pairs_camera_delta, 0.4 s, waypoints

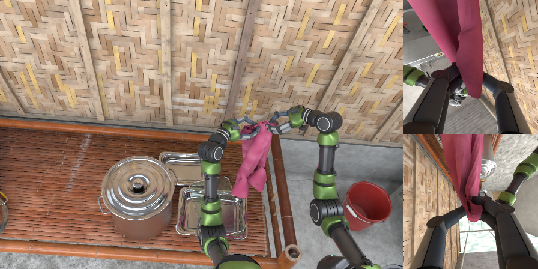R 271 -36 1437, -86 29 41, -1 80 -60, 0, tips 0 -5 142, 12 8 145, -12 6 144. L 215 -29 1453, 88 -11 47, -20 -97 15, 0, tips 0 10 146, 12 -6 148, -12 -6 147. Camera 1783, 7 -59 -80

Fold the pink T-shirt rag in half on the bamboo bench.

R: position x=-1 y=-8 z=-11 rotation rx=-0.1 ry=-1.4 rz=+1.1 thumb thumb_x=+0 thumb_y=+19 thumb_z=-12 index index_x=+0 index_y=-19 index_z=-9 middle middle_x=+0 middle_y=-15 middle_z=-8 | L: position x=-4 y=-20 z=-30 rotation rx=-19.4 ry=-1.7 rz=+6.7 thumb thumb_x=+0 thumb_y=-32 thumb_z=-20 index index_x=+0 index_y=+26 index_z=-15 middle middle_x=+0 middle_y=+24 middle_z=-14
